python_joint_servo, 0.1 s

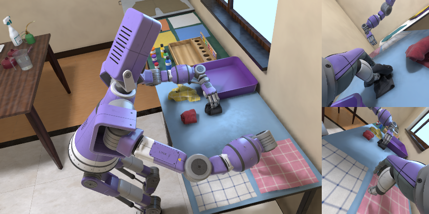R joints 93 25 -58 55 96 -83 -78, 585 -108 854, 0 0 -100, -17 99 0, 48, tips 15 15 124, 21 78 126, 4 79 125, -12 79 122. L joints 50 47 -15 67 114 -78 -91, 501 295 806, 17 -44 -88, -26 85 -47, 7, tips 16 -36 124, 21 -58 126, 4 -58 125, -13 -52 122. Torso joints 404. Base. Camera 302 -881 1876, -6 75 -66, 99 -3 -13
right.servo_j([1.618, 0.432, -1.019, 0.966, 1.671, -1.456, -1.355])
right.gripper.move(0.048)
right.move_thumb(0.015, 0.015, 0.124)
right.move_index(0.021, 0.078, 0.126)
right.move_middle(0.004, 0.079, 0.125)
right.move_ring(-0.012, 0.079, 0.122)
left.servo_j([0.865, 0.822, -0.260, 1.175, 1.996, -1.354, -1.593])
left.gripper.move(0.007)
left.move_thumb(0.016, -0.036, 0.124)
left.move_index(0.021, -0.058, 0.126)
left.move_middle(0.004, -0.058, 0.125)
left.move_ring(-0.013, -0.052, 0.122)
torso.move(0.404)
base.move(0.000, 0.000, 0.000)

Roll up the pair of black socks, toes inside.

left.servo_j([0.873, 0.825, -0.264, 1.163, 1.990, -1.362, -1.595])
left.gripper.move(0.000)
left.move_thumb(0.016, -0.045, 0.121)
left.move_index(0.020, -0.049, 0.123)
left.move_middle(0.005, -0.054, 0.124)
